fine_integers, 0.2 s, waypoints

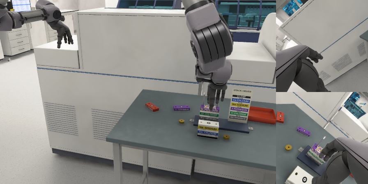R 269 -406 154, 0 0 -100, 100 5 0, 51, tips 15 14 124, 23 79 126, 5 79 125, -14 80 122, -35 79 109. L 397 395 359, 0 0 -100, -100 0 0, 96, tips 15 12 123, 26 -105 124, 5 -106 125, -16 -106 122, -40 -102 103. Base. Camera -784 -376 628, 89 26 -38, 28 -96 -1
26860,-40629,15378,21635,22768,11,5078,1510,1367,12432,2343,7947,12558,500,7943,12534,-1368,7957,12216,-3484,7929,10911,39713,39520,35925,22207,-22209,13,9600,1502,1197,12309,2592,-10542,12444,500,-10618,12530,-1612,-10633,12168,-3972,-10202,10318,0,0,0

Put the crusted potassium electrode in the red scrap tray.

31069,-40659,18278,21619,22774,41,5039,1532,1372,12428,2349,7912,12557,500,7925,12533,-1325,7983,12217,-3519,7943,10910,39742,39521,35941,22214,-22213,10,9600,1502,1196,12309,2592,-10542,12444,500,-10618,12530,-1612,-10633,12168,-3972,-10202,10318,-12,-3,-3
